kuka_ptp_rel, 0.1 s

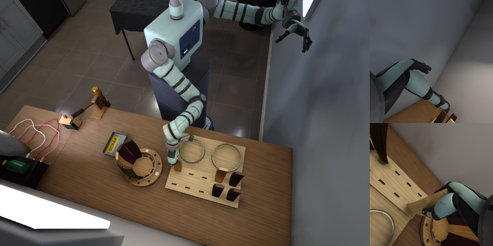R joints 51 -3 77 115 -9 -116 26, 336 -526 196, -6 18 -98, 32 -93 -19, 8, tips 13 25 104, 17 46 105, 3 46 105. L joints 74 38 -27 93 87 -52 94, 540 -20 603, -4 -98 -22, -99 7 -15, 81, tips 13 10 103, 18 -89 104, 3 -89 105. Torso joints 382. Base. Camera 581 -717 1115, -31 37 -88, 82 57 -5

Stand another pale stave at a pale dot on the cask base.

R: PTP_REL {A1 0.60, A2 0.99, A3 -0.88, A4 0.22, A5 0.52, A6 -2.30, A7 0.87}
R: GRIP(0.0)
